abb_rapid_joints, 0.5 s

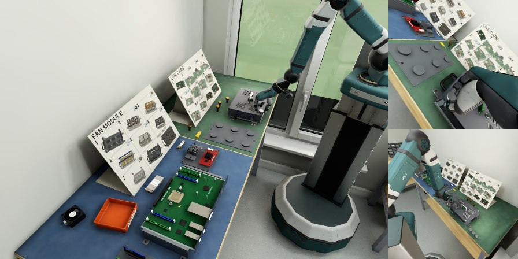R joints 57 43 128 -27 0, 327 -382 69, 0 0 -100, 54 -84 0, 9, tips 14 30 124, 16 64 125, 7 44 75. Torso joints 805. Base. Camera 1393 147 832, -57 -54 -62, -69 72 0
MoveAbsJ [56.9,42.5,127.8,-27.1,0.1], vmax, fine, tool0;
g_MoveTo 9.2;
Set_thumb [13.8,29.9,124.3];
Set_index [15.6,64.0,124.6];
Set_middle [6.8,44.2,75.3];
Set_torso [804.5];
Set_base [0.0,0.0,0.0];

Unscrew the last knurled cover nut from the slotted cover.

MoveAbsJ [57.0,42.6,127.8,-27.2,0.0], vmax, fine, tool0;
g_MoveTo 0.0;
Set_thumb [15.5,33.8,123.3];
Set_index [16.3,60.7,123.9];
Set_middle [6.8,44.3,74.6];
Set_base [-0.1,0.0,0.0];
